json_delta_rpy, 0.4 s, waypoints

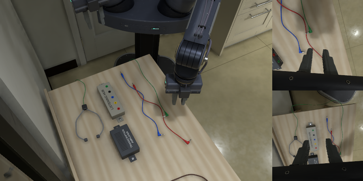R 452 -130 1108, -1 7 -100, -52 85 6, 34. L 611 178 929, 5 -1 -100, -14 99 -1, 20. Camera 1097 97 1667, -57 -8 -82, -14 99 0

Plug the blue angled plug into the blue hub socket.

{"right": {"position": {"x": 22.4, "y": 1.8, "z": -16.3}, "rotation": {"roll": 3.4, "pitch": -2.4, "yaw": 25.9}, "grip": 0.19}, "left": {"position": {"x": 88.4, "y": -52.7, "z": -77.5}, "rotation": {"roll": -0.7, "pitch": -2.3, "yaw": 4.7}}}
